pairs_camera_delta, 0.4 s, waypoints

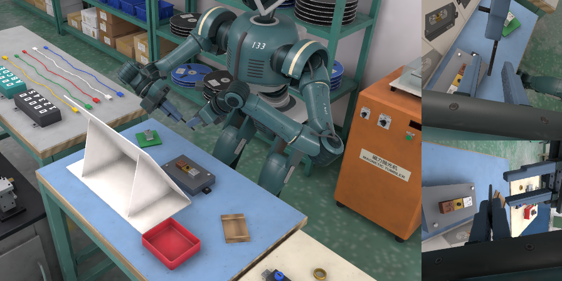R -106 -74 1417, 74 67 2, 50 -53 -69, 5. L -53 -63 1395, -61 32 73, 50 -56 66, 30. Base. Camera 956, 2 -82 -58

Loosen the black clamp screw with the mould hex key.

R: position x=+19 y=+40 z=-21 rotation rx=+10.0 ry=-23.0 rz=+19.5 grip=-5 | L: position x=+59 y=+52 z=-37 rotation rx=-5.8 ry=+7.2 rz=-1.2 | base forward=+0 left=+0 turn_left=+0.0
